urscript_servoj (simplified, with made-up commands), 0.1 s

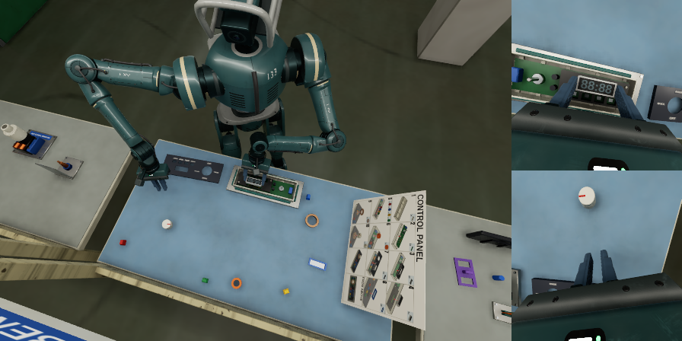R joints 39 113 -77 133 -120 37 49, 277 -449 925, 34 -5 -94, -16 -99 0, 16. L joints 52 12 -85 117 -146 95 67, 330 -60 904, 33 -19 -92, -49 -87 0, 69. Torso joints 451. Base. Camera 698 -118 1873, -39 7 -92, 23 97 -2
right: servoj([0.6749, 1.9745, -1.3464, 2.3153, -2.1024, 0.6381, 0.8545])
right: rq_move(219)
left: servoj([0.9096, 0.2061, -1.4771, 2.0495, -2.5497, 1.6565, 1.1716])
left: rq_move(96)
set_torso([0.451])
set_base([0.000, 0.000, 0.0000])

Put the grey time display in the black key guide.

left: servoj([0.9017, 0.2090, -1.4872, 2.0404, -2.5624, 1.6422, 1.1700])
left: rq_move(113)
set_base([0.000, 0.000, -0.0001])
